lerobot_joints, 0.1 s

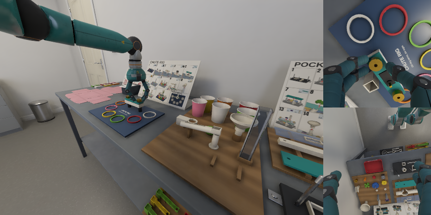R joints 99 103 -55 124 124 -106 -39, 285 -332 370, 0 0 -100, 0 100 0, 126, tips 0 -75 146, 12 74 147, -12 74 147. L joints 51 81 -47 77 -91 82 159, 456 530 88, 0 0 -100, -89 46 0, 29, tips 0 24 145, 12 -23 147, -12 -23 147. Torso joints 481. Base. Head 46 24. Camera 172 66 270, 64 66 -41, 72 -70 0
{"right_j1.pos": 98.7, "right_j2.pos": 103.4, "right_j3.pos": -54.6, "right_j4.pos": 124.3, "right_j5.pos": 124.3, "right_j6.pos": -106.4, "right_j7.pos": -38.9, "right_grip.pos": 100, "right_thumb_x.pos": 0.0, "right_thumb_y.pos": -74.9, "right_thumb_z.pos": 145.6, "right_index_x.pos": 11.5, "right_index_y.pos": 73.7, "right_index_z.pos": 146.7, "right_middle_x.pos": -11.5, "right_middle_y.pos": 73.7, "right_middle_z.pos": 146.7, "left_j1.pos": 50.8, "left_j2.pos": 81.4, "left_j3.pos": -46.9, "left_j4.pos": 77.0, "left_j5.pos": -91.3, "left_j6.pos": 82.3, "left_j7.pos": 159.1, "left_grip.pos": 23, "left_thumb_x.pos": 0.0, "left_thumb_y.pos": 23.8, "left_thumb_z.pos": 145.3, "left_index_x.pos": 11.5, "left_index_y.pos": -23.0, "left_index_z.pos": 147.0, "left_middle_x.pos": -11.5, "left_middle_y.pos": -22.5, "left_middle_z.pos": 146.8, "t1.pos": 481.1, "forward.pos": 0.0, "left.pos": 0.0, "turn_left.pos": 0.0, "pan.pos": 45.8, "tilt.pos": 24.0}

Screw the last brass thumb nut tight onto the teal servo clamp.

{"right_j1.pos": 98.7, "right_j2.pos": 103.4, "right_j3.pos": -54.6, "right_j4.pos": 124.3, "right_j5.pos": 124.3, "right_j6.pos": -106.4, "right_j7.pos": -38.9, "right_grip.pos": 100, "right_thumb_x.pos": 0.0, "right_thumb_y.pos": -74.9, "right_thumb_z.pos": 145.6, "right_index_x.pos": 11.5, "right_index_y.pos": 73.6, "right_index_z.pos": 146.8, "right_middle_x.pos": -11.5, "right_middle_y.pos": 73.6, "right_middle_z.pos": 146.8, "left_j1.pos": 50.5, "left_j2.pos": 81.4, "left_j3.pos": -46.8, "left_j4.pos": 77.2, "left_j5.pos": -91.4, "left_j6.pos": 82.1, "left_j7.pos": 168.8, "left_grip.pos": 23, "left_thumb_x.pos": 0.0, "left_thumb_y.pos": 23.9, "left_thumb_z.pos": 145.2, "left_index_x.pos": 11.5, "left_index_y.pos": -23.6, "left_index_z.pos": 146.9, "left_middle_x.pos": -11.5, "left_middle_y.pos": -23.2, "left_middle_z.pos": 146.7, "t1.pos": 481.1, "forward.pos": -0.2, "left.pos": -0.1, "turn_left.pos": 0.0, "pan.pos": 45.8, "tilt.pos": 24.0}
